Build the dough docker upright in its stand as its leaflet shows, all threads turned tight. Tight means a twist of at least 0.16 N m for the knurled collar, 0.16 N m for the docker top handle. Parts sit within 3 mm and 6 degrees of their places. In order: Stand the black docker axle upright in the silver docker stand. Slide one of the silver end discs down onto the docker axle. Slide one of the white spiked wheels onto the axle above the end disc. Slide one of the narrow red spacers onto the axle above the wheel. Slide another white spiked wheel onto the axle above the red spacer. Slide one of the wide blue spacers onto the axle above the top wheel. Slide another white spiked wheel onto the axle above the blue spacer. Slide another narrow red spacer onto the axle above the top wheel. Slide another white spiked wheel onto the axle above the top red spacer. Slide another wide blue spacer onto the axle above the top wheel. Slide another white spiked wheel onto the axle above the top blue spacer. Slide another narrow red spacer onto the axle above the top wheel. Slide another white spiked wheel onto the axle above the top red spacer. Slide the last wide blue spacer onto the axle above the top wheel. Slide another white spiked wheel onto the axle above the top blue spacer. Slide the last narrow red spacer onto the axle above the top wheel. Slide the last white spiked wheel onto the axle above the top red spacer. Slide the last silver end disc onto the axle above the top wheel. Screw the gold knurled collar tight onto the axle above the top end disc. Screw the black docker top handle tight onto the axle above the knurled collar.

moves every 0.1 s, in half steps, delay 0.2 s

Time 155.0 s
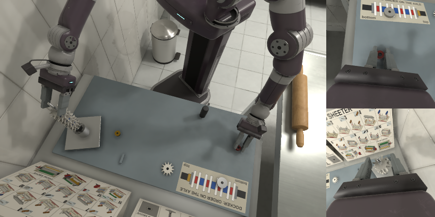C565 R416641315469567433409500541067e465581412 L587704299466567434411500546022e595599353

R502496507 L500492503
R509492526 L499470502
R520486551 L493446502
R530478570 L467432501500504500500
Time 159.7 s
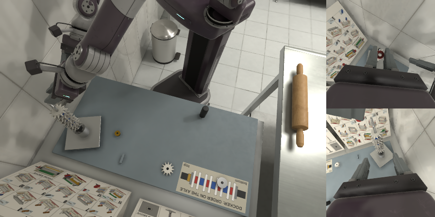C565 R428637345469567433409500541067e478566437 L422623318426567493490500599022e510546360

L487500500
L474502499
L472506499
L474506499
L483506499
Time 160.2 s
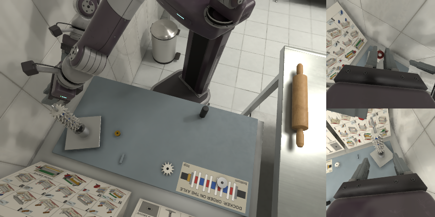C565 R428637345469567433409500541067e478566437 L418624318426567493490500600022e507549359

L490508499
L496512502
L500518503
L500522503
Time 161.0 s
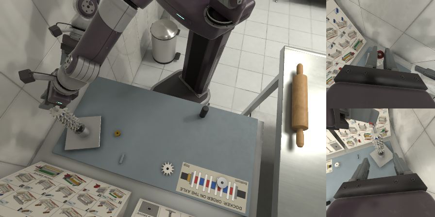C565 R428637345469567433409500541067e478566437 L414631317426567493490500600022e503556357

L500514503
L502506501
hold
hold
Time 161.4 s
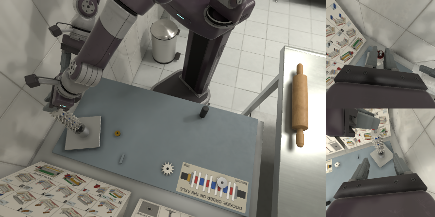C565 R428637345469567433409500541067e478566437 L414635317426567493490500599022e503558357

hold
hold
L500518503
L500534503500500500513
L502524501
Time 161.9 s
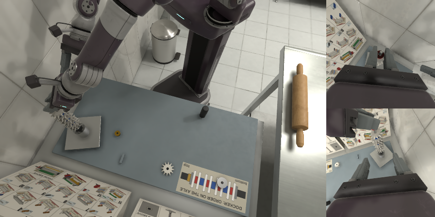C565 R428637345469567433409500541067e478566437 L414638317426567493490500599022e502559357

L502504501
hold
L507496504
L529490506
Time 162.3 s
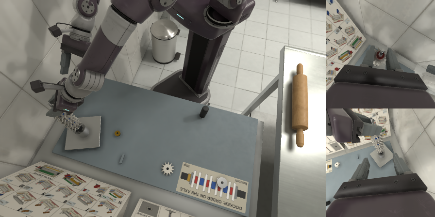C565 R428637345469567433409500541067e478566437 L414640317426567493490500599035e502562356

L556484505
L578486501500498500500
L592496494500496500532
L592520481500490500500
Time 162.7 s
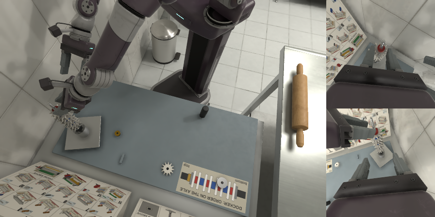C565 R428637345469567433409500541067e478566437 L425638317426567492489500599035e509555357

L587540469500486500500
L582550462500486500500
L582550462501484498500
L584548463501484498500
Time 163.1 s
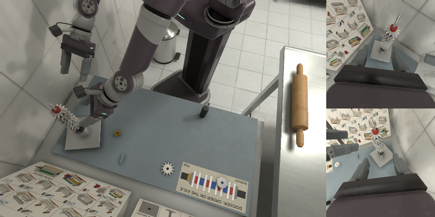C565 R428637345469567433409500541067e477566437 L444646311427566485480500598067e518556355

L582548465498484499500
L582548465498484499500
L582548465500484500500
L581548464500484500500
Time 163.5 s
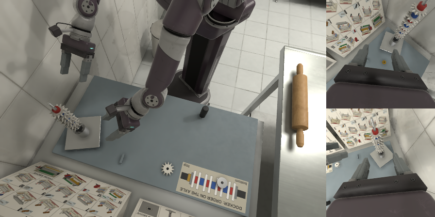C565 R428637345469567433409500541067e478566437 L462657302429567477469500595067e526563350

L581548464498484499500
L582548465498484499500
L582546465500484500500
L582546465500484500500
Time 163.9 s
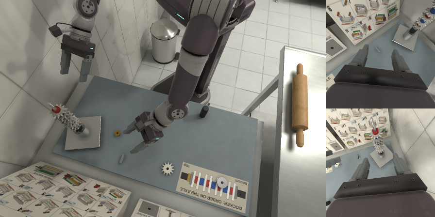C565 R428637345469567433409500541067e477566437 L480668293432567469458500591067e534570345

L582548465498484499500
L584548463498484499500
L581548464498484499500
L571548469498484499500
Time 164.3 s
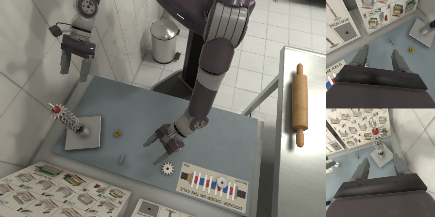C565 R428637345469567433409500541067e477566437 L501681284437567460446500584067e544580340

L560546475498488499500
L536540486500492500500
L514534496
L503520500
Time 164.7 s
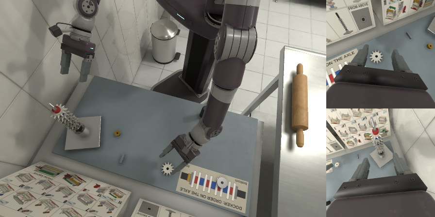C565 R428637345469567433409500541067e477566437 L511690279440567456441499580067e550590337

L502508501
L500502503
L500498503
hold
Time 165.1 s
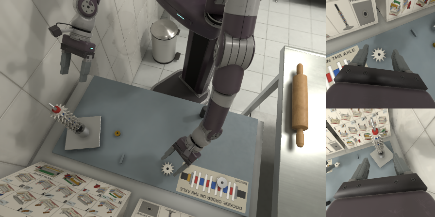C565 R428637345469567433409500541067e477566437 L511693279440567456440500580067e550593336

hold
L500498503
hold
hold
L499496504
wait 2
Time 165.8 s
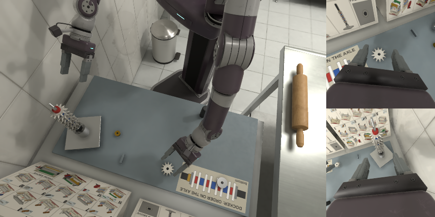C565 R428637345469567433409500541067e477566437 L511693279440567455440500580067e550593336

hold
L493516496500498500500
L485532493500496500500
L487536494
L494530498498498499500
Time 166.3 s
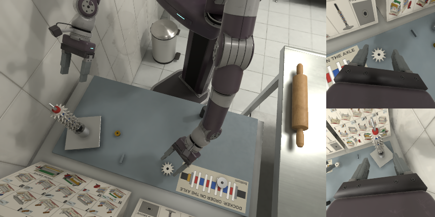C565 R428637345469567433409500541067e477566437 L510696278441567455439499579067e549597336

L499520502498498499500
L500514503
L500508503
L500504503
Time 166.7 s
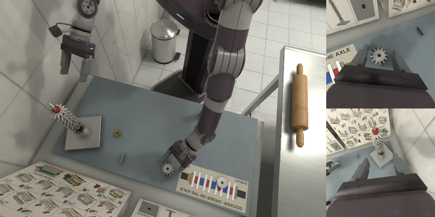C565 R428637345469567433409500541067e477566437 L509702277442567454438500579067e548603336

hold
hold
L500498503500500500465
hold
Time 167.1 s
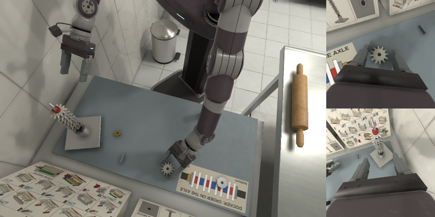C565 R428637345469567433409500541067e477566437 L509704277442567454438500579067e548604336

hold
hold
L500494503
L499472502500500500496
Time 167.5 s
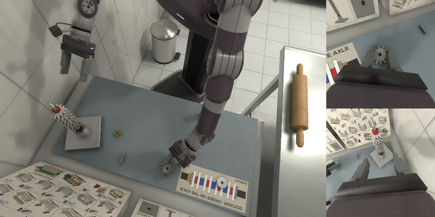C565 R428637345469567433409500541067e477566437 L509704277442567454438500579035e548604336

L495446503
L480428514500504500500
L461418524500510500500
L443420533500514500500
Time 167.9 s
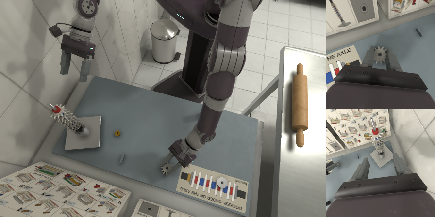C565 R428637345469567433409500541067e477566437 L508696278442567454438500579035e547594337

L428428539502516501500
L423432542502518501500
L424430543499518502500
L424428543499518502500
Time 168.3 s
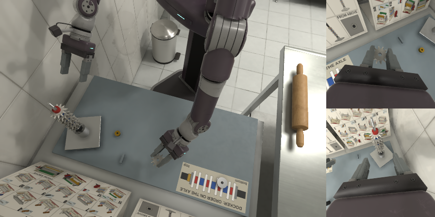C565 R428637345469567433409500541067e477566437 L495680285438567460446500584035e540579342

L426428544502518501500
L426430544502518501500
L424430543502516501500
L425430542502516501500
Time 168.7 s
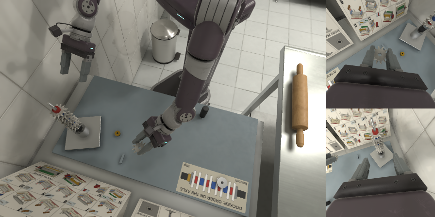C565 R428637345469567433409500541067e477566437 L476663295433567469458501591035e533566348

L427430543500518500500
L426430544500518500500
L426430544502516501500
L426428544502518501500
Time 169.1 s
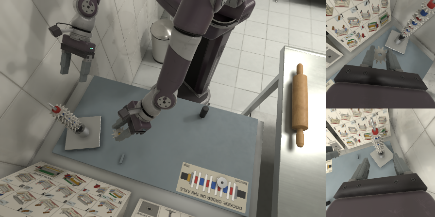C565 R428637345469567433409500541067e477566437 L462650303430567476468501595035e526556353

L427428543500518500500
L427430543500516500500
L427432543499516502500
L429440537499514502500
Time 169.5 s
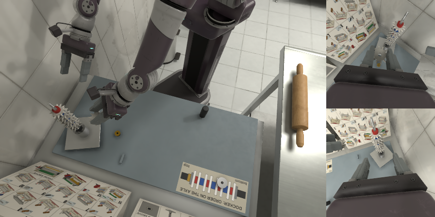C565 R428637345469567433409500541067e477566437 L444633313428567486481500598035e520547358

L436450529502512501500
L445468516502508501500
L458486506
L477494502
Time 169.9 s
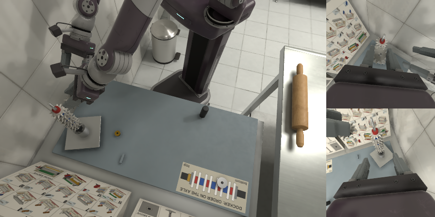C565 R428637345469567433409500541067e477566437 L429623319427567493490500599035e514544360

hold
hold
hold
hold
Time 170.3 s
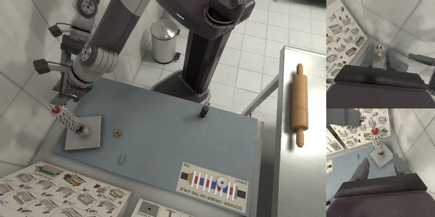C565 R428637345469567433409500541067e478566437 L426623319426567493490500600035e513544360

hold
L502500501
hold
hold
L502498501
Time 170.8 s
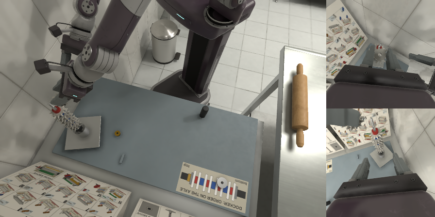C565 R428637345469567433409500541067e478566437 L426623318426567493490500599035e513545360

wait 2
L482498500
L460498498
L453500497
L457502498
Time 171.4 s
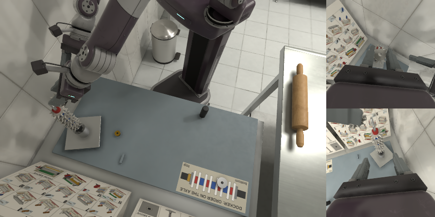C565 R428637345469567433409500541067e478566437 L422623318426567493490500600035e510547359

L470504498
L483506499
L492510501
L499518502
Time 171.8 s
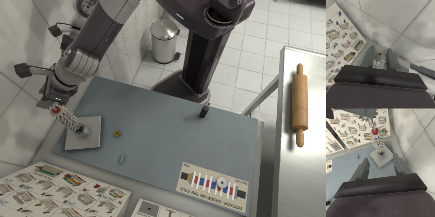C565 R428637345469567433409500541067e478566437 L415625317426567493490500600035e505551358

L502522501
L502524501
L502524504
L502520504
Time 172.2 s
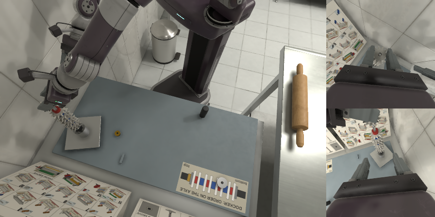C565 R428637345469567433409500541067e478566437 L414630317426567493490500600035e504555358

L503516503
L502514501
hold
hold
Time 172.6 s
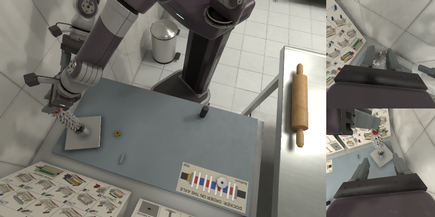C565 R428637345469567433409500541067e478566437 L414634317426567493490500600035e503558357

hold
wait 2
L503508503
L503518503500500500532
L502512501
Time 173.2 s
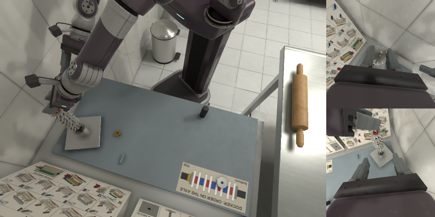C565 R428637345469567433409500541067e478566437 L414635317426567493490500600035e503558357

hold
hold
L507496504
L532490506
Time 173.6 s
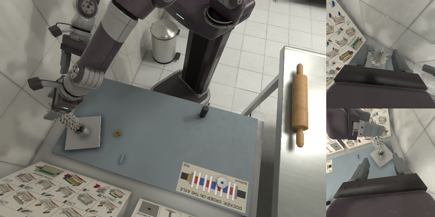C565 R428637345469567433409500541067e478566437 L414637317426567493490500599067e503560357

L559484508
L583482507
L598488505500498500490
L601506489500494500500
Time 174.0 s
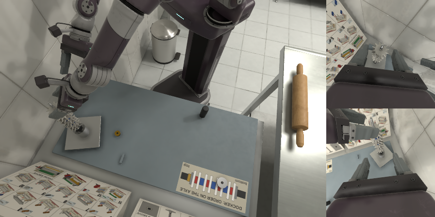C565 R428637345469567433409500541067e478566437 L423635318426567492490500599067e510553358

L599524474501492498500
L597534467501490498500
L595538465501488498500
L595538465498488499500
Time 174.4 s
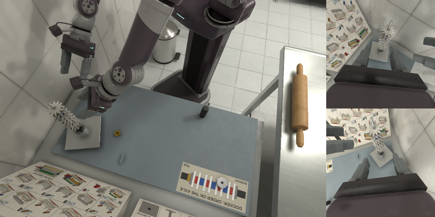C565 R428637345469567433409500541067e477566437 L445637314426566489485500599057e522550357

L594536467498488499500
L595536465501486498500
L595538465500486500500
L595538465498488499500
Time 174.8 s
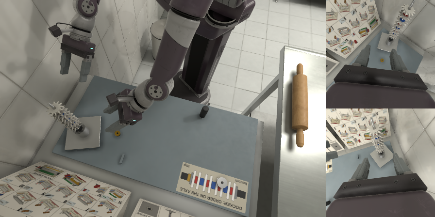C565 R428637345469567433409500541067e477566437 L465646305428567482476500597057e531553352

L594536464500488500500
L594538464501488498500
L592536466500488497500
L594536467498486499500
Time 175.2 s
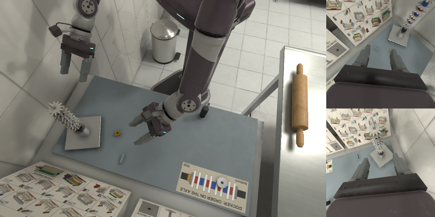C565 R428637345469567433409500541067e477566437 L486654297429566475467500594057e541559346

L594536467500486500500
L594536467500488500500
L595534465498488499500
L595536465498486499500
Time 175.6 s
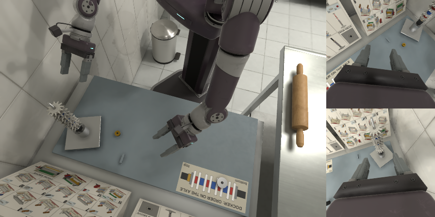C565 R428637345469567433409500541067e477566437 L507663289432567469458499591057e553566341

L595536465498486499500
L595536465500486497500
L594536467500486497500
L595534465498486499500
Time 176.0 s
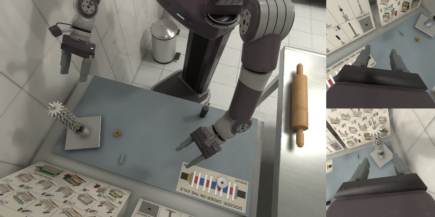C565 R428637345469567433409500541067e477566437 L528671281435567463450500587057e565574336

L594534464500488500500
L594534464500488500500
L594536467498486499500
L586536470498486499500
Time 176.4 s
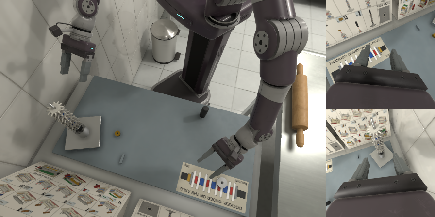C565 R428637345469567433409500541067e477566437 L549680272439567457442499582057e577585333

L572538474498490499500
L545540484500494497500
L519536493500496497500
L504520498
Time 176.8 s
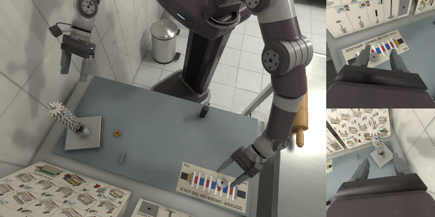C565 R428637345469567433409500541067e477566437 L566689266442567453436499577057e585597333

L502508501
L502500501
hold
hold
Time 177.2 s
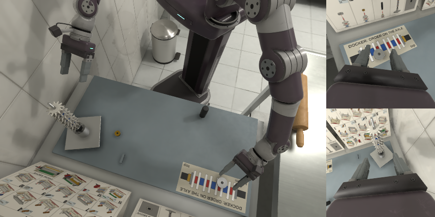C565 R428637345469567433409500541067e477566437 L567693265443567452435500576057e585600333

hold
hold
L497496503
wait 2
L500496503
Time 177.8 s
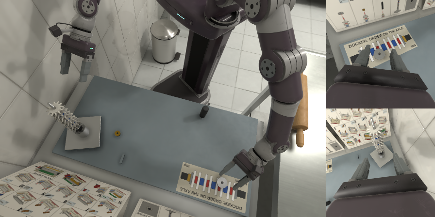C565 R428637345469567433409500541067e477566437 L567693265444567452435500576057e585600333

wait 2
L493516496
L485534490
L485536493
L493530496
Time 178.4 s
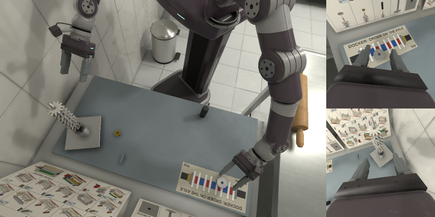C565 R428637345469567433409500541067e477566437 L566696264443567452435500576057e583604332

L497522500
L500516503
L500510503
L500506503
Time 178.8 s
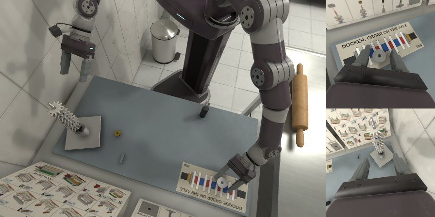C565 R428637345469567433409500541067e477566437 L564703263443567452435500576057e583611332

hold
hold
L500498503500500500478
hold
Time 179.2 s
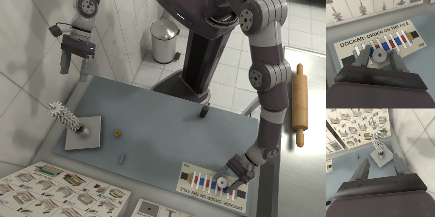C565 R428637345469567433409500541067e477566437 L564704263444567452435500576057e582612333

hold
hold
L500492503
L499470504
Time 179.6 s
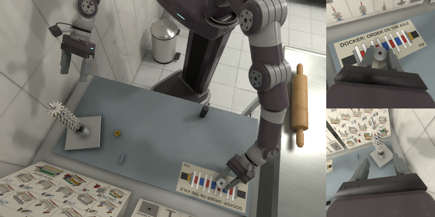C565 R428637345469567433409500541067e477566437 L564704263444567452435500576038e582612333

L492444504
L468428507499502502500
L443424512499506502500
L422434515500510500500
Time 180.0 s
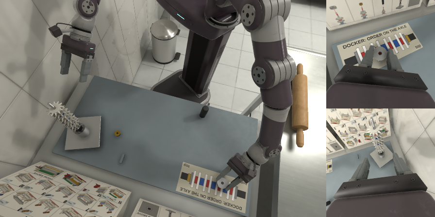C565 R428637345469567433409500541067e477566437 L563697263444567452435500576038e581601332

L405444516502512501500
L401450518502512501500
L401448518500512500500
L401446518499512502500
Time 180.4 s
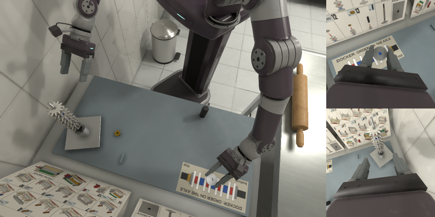C565 R428637345469567433409500541067e477566437 L545684266441567455440500580038e570586331

L402446519500512503500
L402448519500512503500
L401448518500512500500
L404448518500512500500
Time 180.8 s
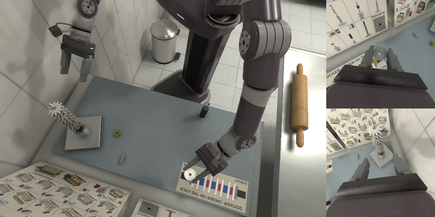C565 R428637345469567433409500541067e477566437 L523673270437567460447500585038e558576333

L404448521500512503500
L403448525500512503500
L404448529500512500500
L408448534500512500500
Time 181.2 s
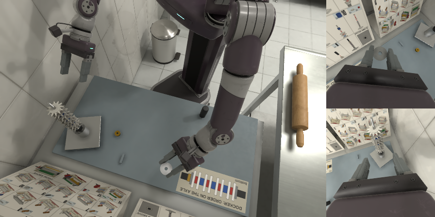C565 R428637345469567433409500541067e477566437 L502662274434567466454500589038e546568336

L408448540499512502500
L411450546499512502500
L415450548502514501500
L416450552502514501500
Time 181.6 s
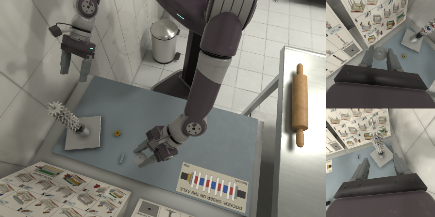C565 R428637345469567433409500541067e477566437 L479650283431567472463501593038e536560342

L418450559500514500500
L420452563500514500500
L423452563500514500500
L422452565499514502500
